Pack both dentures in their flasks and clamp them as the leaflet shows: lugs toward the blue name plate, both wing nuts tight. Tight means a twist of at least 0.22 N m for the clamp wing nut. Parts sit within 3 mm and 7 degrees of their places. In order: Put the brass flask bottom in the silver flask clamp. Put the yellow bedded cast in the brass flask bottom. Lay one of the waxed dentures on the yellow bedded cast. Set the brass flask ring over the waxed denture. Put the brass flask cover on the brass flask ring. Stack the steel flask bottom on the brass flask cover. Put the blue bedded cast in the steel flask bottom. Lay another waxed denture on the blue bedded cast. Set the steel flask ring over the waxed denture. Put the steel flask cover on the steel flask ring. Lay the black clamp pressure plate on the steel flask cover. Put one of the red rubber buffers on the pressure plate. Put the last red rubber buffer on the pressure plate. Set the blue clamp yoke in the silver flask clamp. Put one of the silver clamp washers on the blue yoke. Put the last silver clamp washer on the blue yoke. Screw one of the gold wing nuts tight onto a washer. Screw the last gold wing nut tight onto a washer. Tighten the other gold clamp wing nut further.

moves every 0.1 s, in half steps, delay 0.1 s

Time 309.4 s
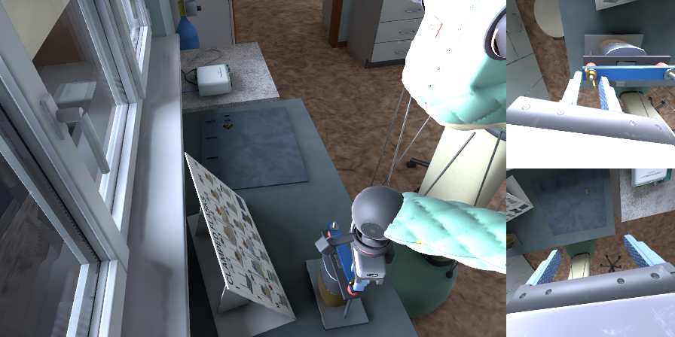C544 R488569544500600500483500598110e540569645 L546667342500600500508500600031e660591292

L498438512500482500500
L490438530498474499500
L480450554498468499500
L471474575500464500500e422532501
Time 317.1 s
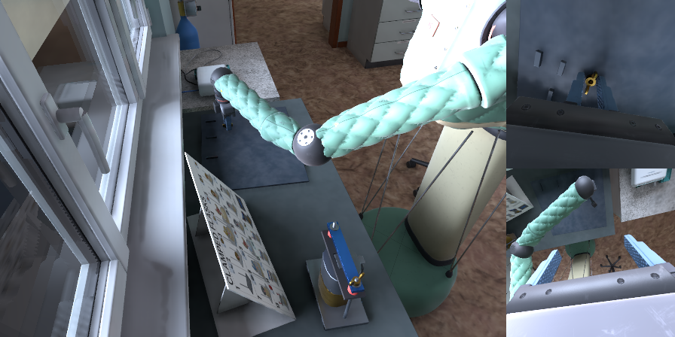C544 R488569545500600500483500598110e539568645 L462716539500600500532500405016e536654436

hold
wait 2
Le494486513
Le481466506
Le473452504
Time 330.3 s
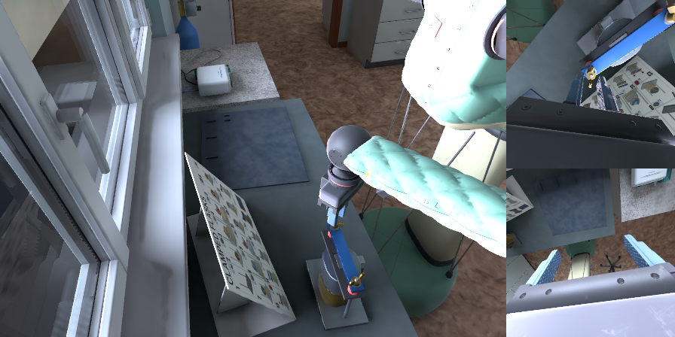C544 R488569544500600500483500598110e540568646 L540665379500600500449500414024e632597294

L502506501500428500500
L502520501500486500500
L502522501500546500500
L502510501500588500500
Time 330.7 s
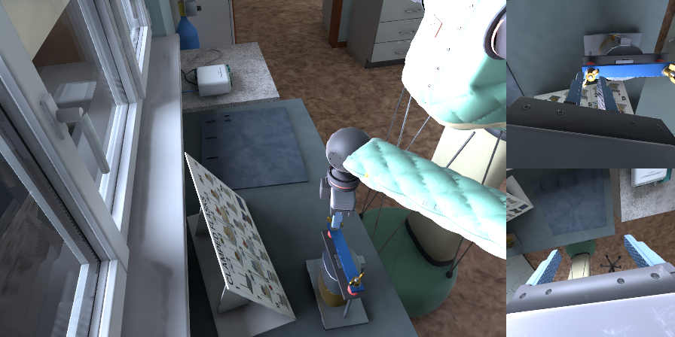C544 R488569544500600500483500598110e540568646 L540668379500600500482500402024e632598294

L501500503500610500500e490496499
L503496503500616500500
L504496501500620500500
L502498501500618500500
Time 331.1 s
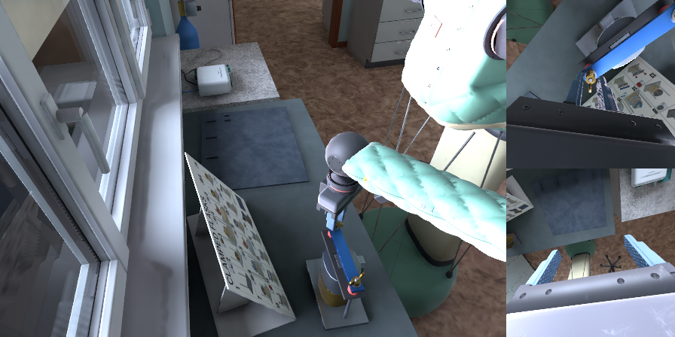C544 R488569544500600500483500598110e540569646 L540668379500600500418500443024e632598294

L502498501500616500500
L502498501500620500500e489496501
L504496501500618500500
L503496503499616502500
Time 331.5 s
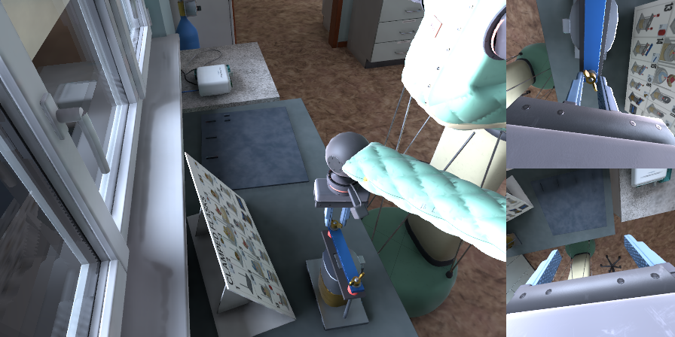C544 R488569544500600500483500598110e540568646 L540668379500600500403500523024e632597294

L503496503499616502500
L504496501500618500500
L502498501500616500500e487496502
L502498501500616500500
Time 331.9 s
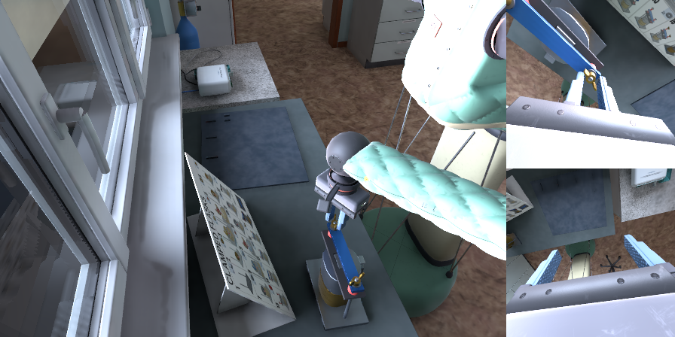C544 R488569544500600500483500598110e540568646 L540668379500600500451500587024e632596293

L502498501500618500500
L502496501500618500500
L502496501499588502500
L502498501499544502500
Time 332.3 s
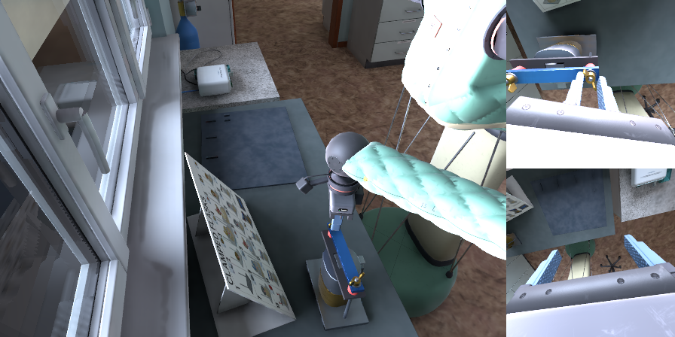C544 R488569544500600500483500598110e540569646 L540668379500600500531500595024e632596293

hold
hold
hold
hold
hold
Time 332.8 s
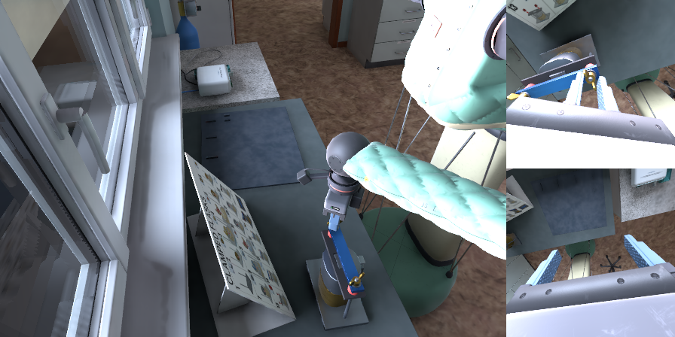C544 R488569544500600500483500598110e540569646 L540668379499600500541500591024e632596293

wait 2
L502482501500484500500
L502470501500462500500e489488501
L502474501500428500500
L502488501500402500500
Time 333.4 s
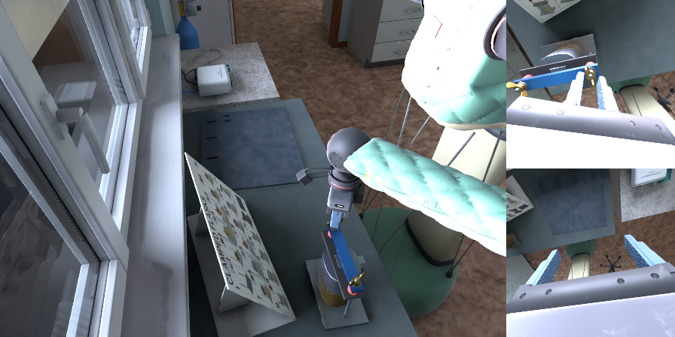C544 R488569544500600500483500598110e540569646 L540665379499600500515500599024e632594293

L502498501500388500500
L502498501500384500500
L502498501500382500500
L502498501500382500500e486504504
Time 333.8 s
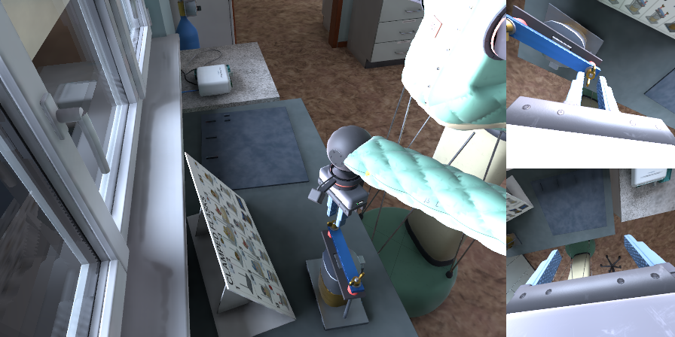C544 R488569544500600500483500598110e540569646 L540665379499600500438500578024e632596293

L502498501500382500500
L502496501500384500500
L502498501502384501500
L501498503502384501500e489502503
